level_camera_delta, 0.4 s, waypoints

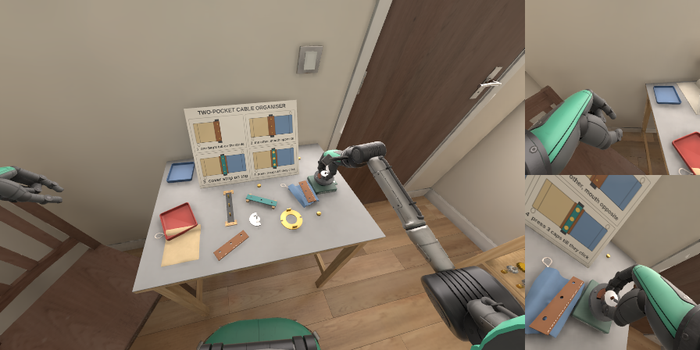R 246 477 478, -1 100 5, -21 -5 98, 24, tips 16 27 124, 25 65 126, 7 66 125, -10 41 57, -22 41 52. L -509 344 270, 36 89 28, 56 3 -83, 11, tips 15 -28 125, 15 -65 126, 7 -44 74, -10 -40 66, -21 -39 59. Base. Camera 544, 1 71 70, 100 -1 0

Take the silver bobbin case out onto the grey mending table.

R501492499500500500485t504537484i497480492m499480491r500500500l500500500 L500500500500500500499t500500500i500500500m500500499r500500500l500500500 B500500500
